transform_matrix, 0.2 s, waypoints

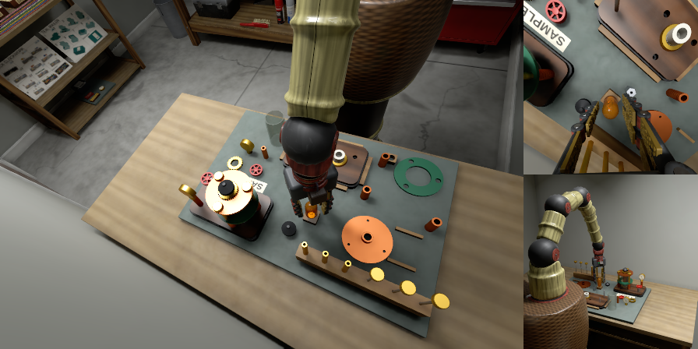R 585 258 86, 0 0 -100, -89 45 0, 47. Base. Camera 753 421 668, -22 -47 -85, -72 67 -19
matrix: -0.455 -0.891 0.001 0.585 -0.891 0.455 -0.005 0.258 0.004 -0.003 -1.000 0.086; gripper: 0.047
base: 0.000 0.000 0.000

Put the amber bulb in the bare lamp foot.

matrix: -0.455 -0.891 0.001 0.586 -0.891 0.455 -0.005 0.258 0.004 -0.003 -1.000 0.086; gripper: 0.025
